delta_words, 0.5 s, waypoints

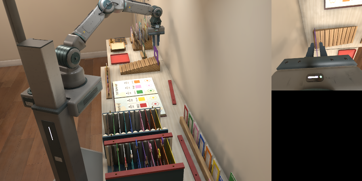R 109 644 1675, 0 100 0, -99 0 -13, 18. Base. Camera 847, -3 52 85, 100 5 0

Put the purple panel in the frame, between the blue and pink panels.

R right 3 down 12 away 38 tipaway 0 B500500500
